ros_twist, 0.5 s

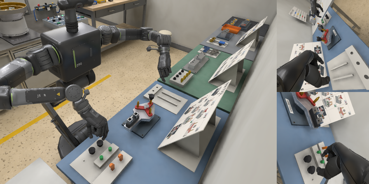R 451 -271 945, 16 -31 -94, 88 47 0, 24, tips 15 20 124, 15 74 125, 6 43 74, -10 40 66, -21 39 60. L 489 262 1005, 41 11 -91, -26 97 0, 29, tips 15 -16 125, 15 -77 125, 7 -43 74, -10 -40 66, -22 -39 59. Base. Camera 847 -593 1613, -42 66 -63, 81 58 7

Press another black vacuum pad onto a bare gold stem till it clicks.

right_twist: {linear: {x: -0.010, y: -0.056, z: -0.072}, angular: {x: 0.00, y: 0.00, z: 0.00}}
right_gripper: {position: 0.024}
right_thumb: {thumb_x: 0.000, thumb_y: 0.000, thumb_z: 0.000}
right_index: {index_x: 0.000, index_y: 0.000, index_z: 0.000}
right_middle: {middle_x: 0.000, middle_y: 0.000, middle_z: 0.000}
right_ring: {ring_x: 0.000, ring_y: 0.000, ring_z: 0.000}
right_little: {little_x: 0.000, little_y: 0.000, little_z: 0.000}
left_twist: {linear: {x: -0.001, y: -0.001, z: 0.000}, angular: {x: 0.00, y: 0.00, z: 0.00}}
left_gripper: {position: 0.030}
left_thumb: {thumb_x: 0.000, thumb_y: 0.000, thumb_z: 0.000}
left_index: {index_x: 0.000, index_y: 0.000, index_z: 0.000}
left_middle: {middle_x: 0.000, middle_y: 0.000, middle_z: 0.000}
left_ring: {ring_x: 0.000, ring_y: 0.000, ring_z: 0.000}
left_little: {little_x: 0.000, little_y: 0.000, little_z: 0.000}
cmd_vel: {linear: {x: 0.000, y: 0.000}, angular: {z: 0.000}}
